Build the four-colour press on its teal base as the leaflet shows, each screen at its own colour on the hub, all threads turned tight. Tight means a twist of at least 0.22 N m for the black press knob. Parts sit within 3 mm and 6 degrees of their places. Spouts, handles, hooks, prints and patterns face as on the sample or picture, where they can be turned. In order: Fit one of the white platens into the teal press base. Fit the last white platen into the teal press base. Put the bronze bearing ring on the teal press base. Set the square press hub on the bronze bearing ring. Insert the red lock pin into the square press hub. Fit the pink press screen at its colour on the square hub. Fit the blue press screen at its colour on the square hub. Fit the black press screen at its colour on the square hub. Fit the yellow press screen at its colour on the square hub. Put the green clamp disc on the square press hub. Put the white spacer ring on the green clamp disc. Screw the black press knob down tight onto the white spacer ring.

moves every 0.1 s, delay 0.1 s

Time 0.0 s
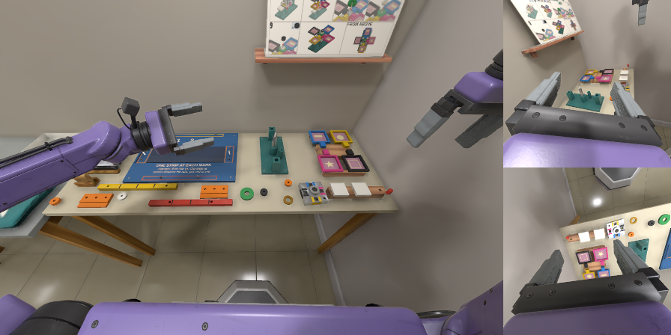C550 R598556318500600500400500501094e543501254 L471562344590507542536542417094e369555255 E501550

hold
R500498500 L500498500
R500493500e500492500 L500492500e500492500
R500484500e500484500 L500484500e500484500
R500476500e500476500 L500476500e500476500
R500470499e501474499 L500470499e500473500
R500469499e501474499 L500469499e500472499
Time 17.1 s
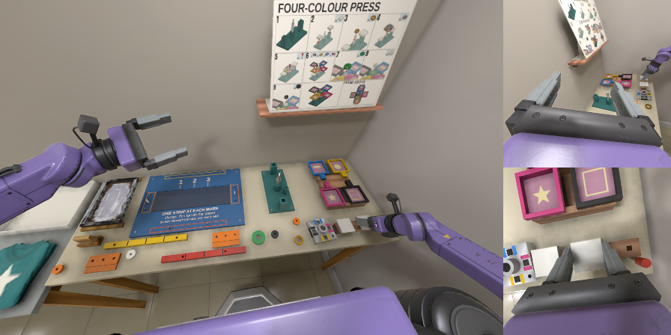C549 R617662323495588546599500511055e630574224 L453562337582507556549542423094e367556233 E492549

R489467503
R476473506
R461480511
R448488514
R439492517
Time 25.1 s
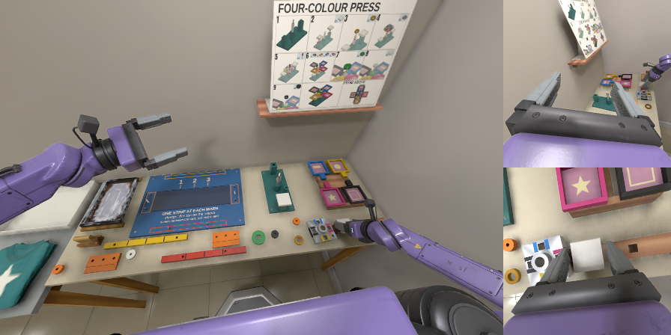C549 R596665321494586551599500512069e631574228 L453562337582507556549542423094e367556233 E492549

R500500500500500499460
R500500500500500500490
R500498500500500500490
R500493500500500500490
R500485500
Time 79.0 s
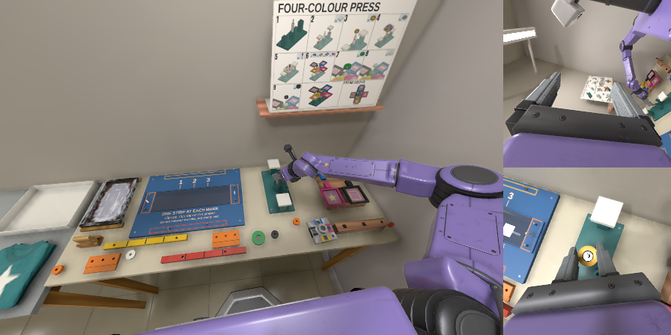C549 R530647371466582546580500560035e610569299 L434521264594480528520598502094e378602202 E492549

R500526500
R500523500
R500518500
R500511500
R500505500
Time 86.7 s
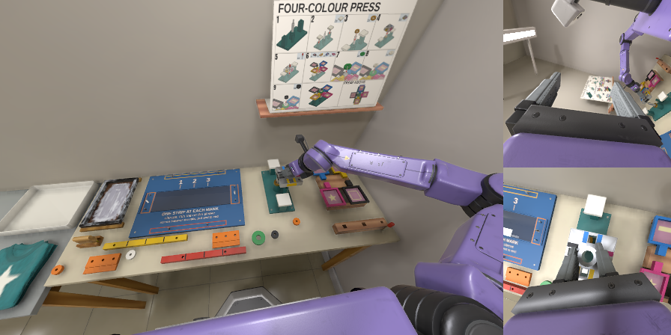C549 R536629363474586544587500550033e617564291 L434521264594480528520598502094e378602202 E492549

R489500515
R494500509501501500500
hold
hold
R501499500
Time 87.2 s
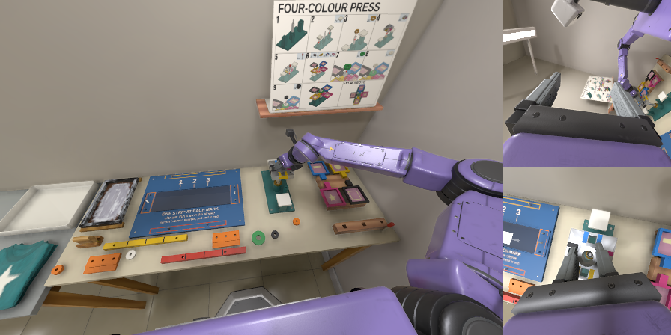C549 R530629371475586545587500549033e610563298 L434521264594480528520598502094e378602202 E492549

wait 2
R500503500
R500507500
R501514500
R501518500
R501520500
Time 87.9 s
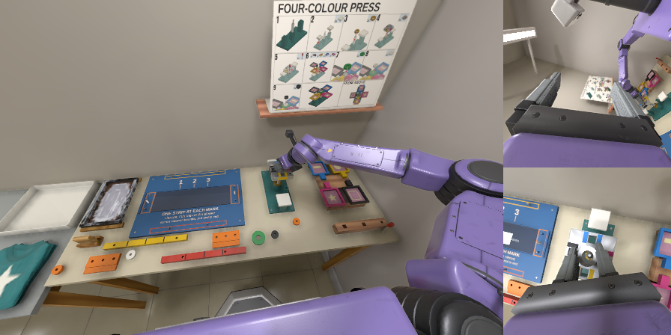C549 R530631371475585545587500549033e610564298 L434521264594480528520598502094e378602202 E492549

R500518499
R500517499
R500517499
R500520500
R500523500
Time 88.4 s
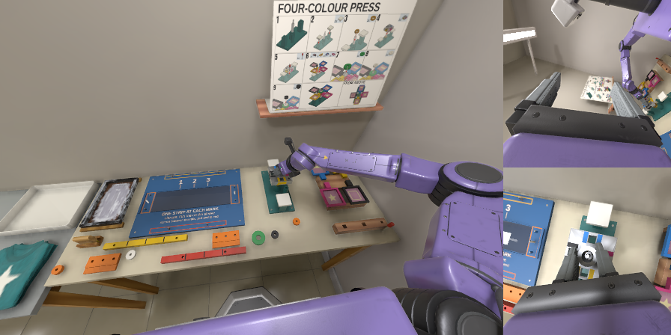C549 R530640371475585545587500549033e609567299 L434521264594480528520598502094e378602202 E492549

R500523499
R500521499
R500514500
R500508499
hold
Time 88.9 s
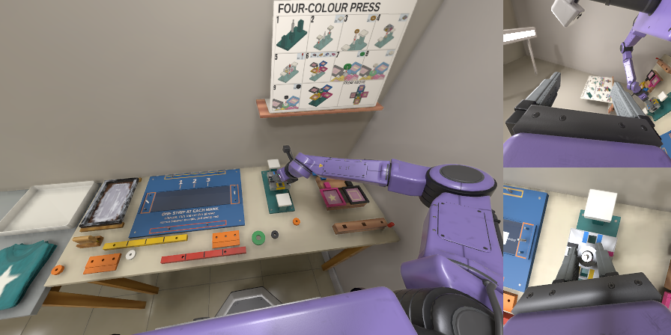C549 R530650371475586545587500549033e607571301 L434521264594480528520598502094e378602202 E492549

R500501499
hold
hold
R500502500500500500511
hold
hold
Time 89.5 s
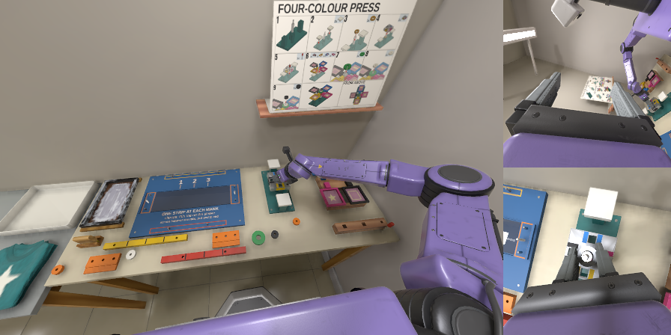C549 R530650371475585545587500549041e607571301 L434521264594480528520598502094e378602202 E492549

hold
R500500500
R500497500
R500492500
R500484500
R503478499500502500500
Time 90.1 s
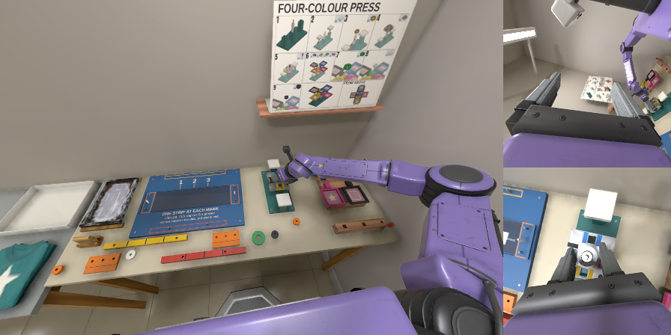C549 R530649371475585545587500549044e607571301 L434521264594480528520598502094e378602202 E492549

R507474497500504500500
R518475492500509500497
R531478487500515500500
R546487481501523501500
R556496477501528501500
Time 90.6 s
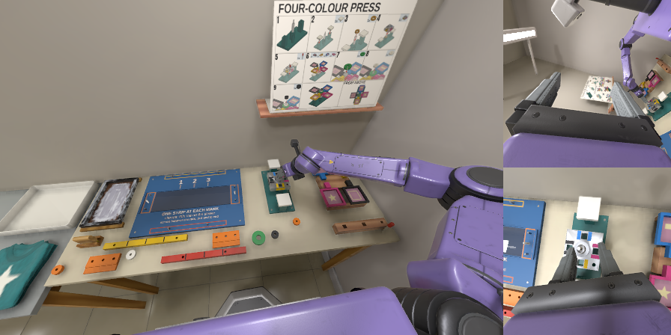C549 R538639368481585548593500537041e612567296 L434521264594480528520598502094e378602202 E492549

R562503473501531500500
R564506472501532500500
R564507472501532500500
R564508472501532500500
R565508471501532499500
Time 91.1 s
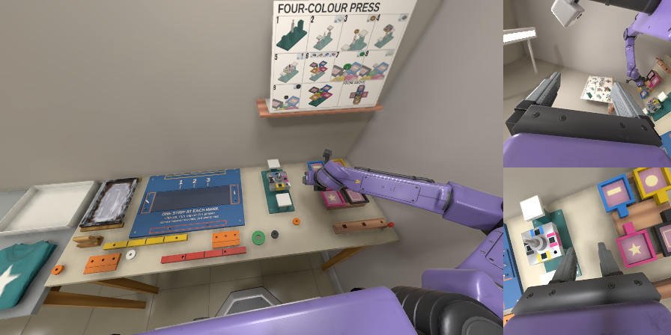C549 R564639357504584554600501491041e625569279 L434521264594480528520598502094e378602202 E492549

R565508470501533499500
R565507470501533499500
R565507469501533499500
R565507469501532498500
R565508468500533498500
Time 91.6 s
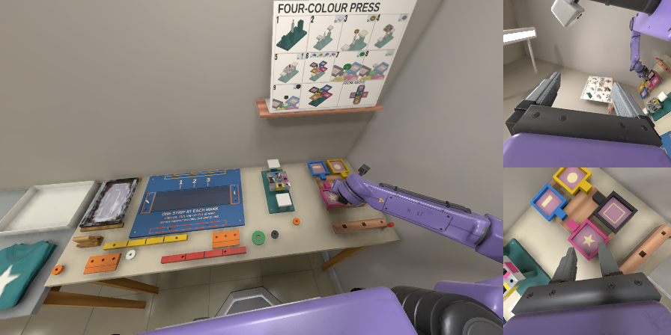C549 R593642344529583547584501445041e631573261 L434521264594480528520598502094e378602202 E492549

R564508468500533498500
R564508468500533498500e503502470
R564508468500532498500
R563508467500532498500
R560509469500531498500
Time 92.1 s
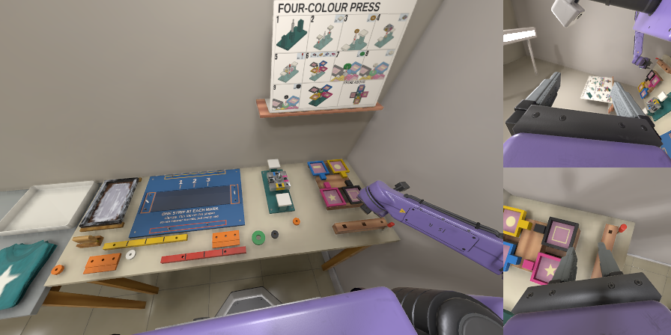C549 R621646330550582528548501412041e633575246 L434521264594480528520598502094e378602202 E492549

R554509471500528498500
R543508477500523499500
R530506483500516499500
R517503490500509499500
hold
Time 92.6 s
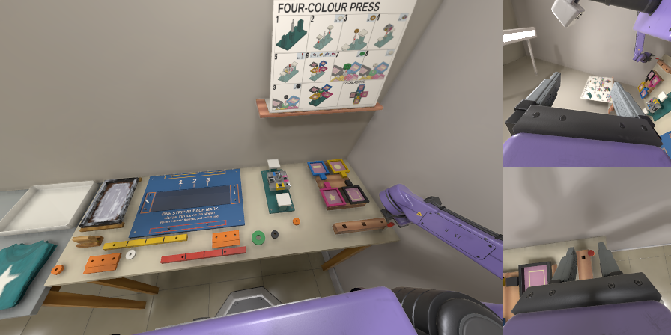C549 R640649319558581508514501401041e632576239 L434521264594480528520598502094e378602202 E492549

hold
hold
hold
R501504501500500500487
R501508501
R500515501
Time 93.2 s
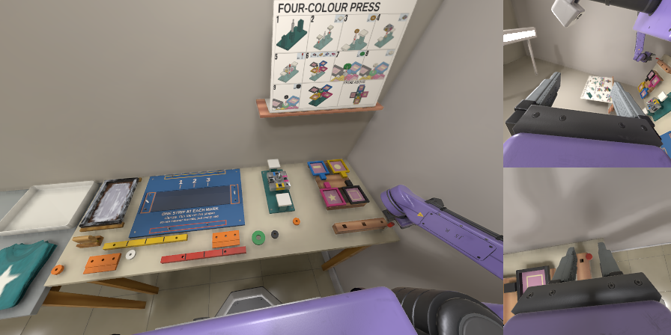C549 R642650318558581507512500401029e632576239 L434521264594480528520598502094e378602202 E492549

R500521501
R500523500
R500521500
R499515500
R499509500
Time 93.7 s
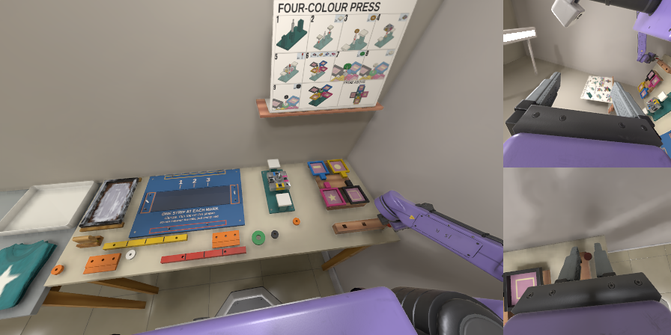C549 R642658319559581507512500401028e632577243 L434521264594480528520598502094e378602202 E492549

hold
R500501500500500500472
hold
hold
hold
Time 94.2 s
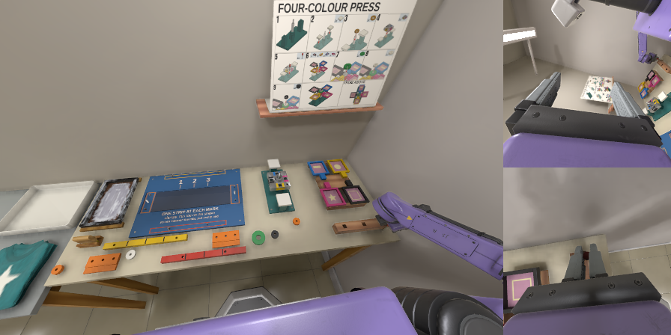C549 R642660319559581507512500401014e633577244 L434521264594480528520598502094e378602202 E492549

R500499500
R500495500
R500488500
R500476499
R499466500
R495461502500497500500
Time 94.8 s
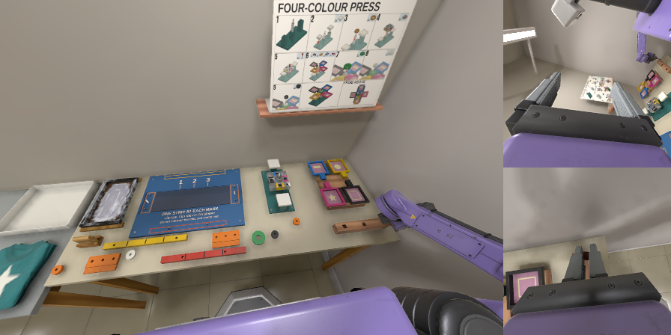C549 R642655319558581507512500401014e632577242 L434521264594480528520598502094e378602202 E492549

R487463507500493500500
R474471514500484500500
R460480522500476500500
R448488527500468500500e501494509
R441492530500465500500e502495513
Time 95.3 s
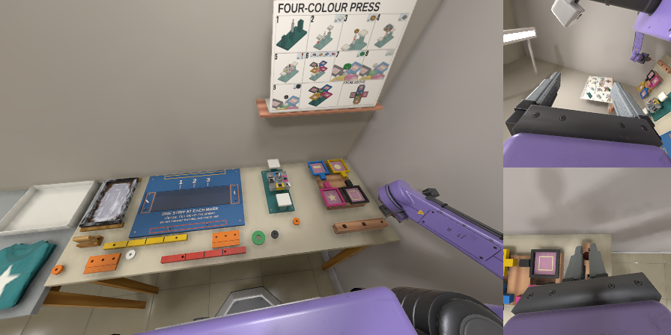C549 R632641324555581519533500405014e632576238 L434521264594480528520598502094e378602202 E492549

R438494531500463500500e501496518
R437494531500462500500
R436494531500462500500
R436495530500462501500
R435495530500462501500
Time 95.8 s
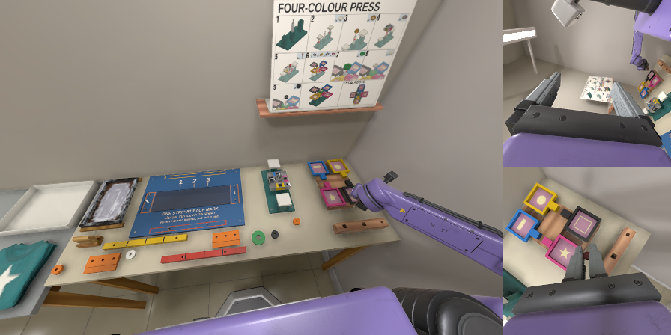C549 R604638337537581546578499438014e633575246 L434521264594480528520598502094e378602202 E492549

R435494529500462501500
R435494528500462501500
R435494528501462501500
R435494528501462501500
R434494527501462501500
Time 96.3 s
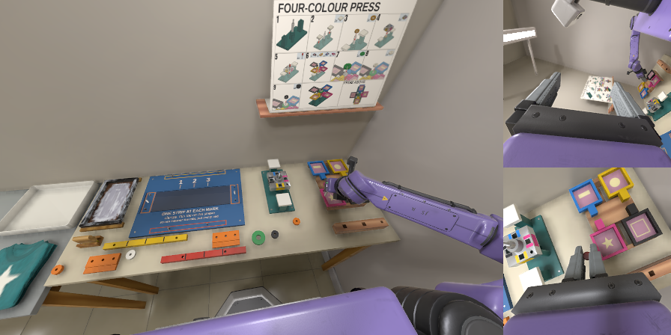C549 R576636350506581558600500491014e631573259 L434521264594480528520598502094e378602202 E492549

R435494526500462500500
R437494525500463500500
R444496522500467501500
R453498518500473501500
R465500513500480501500e485498526
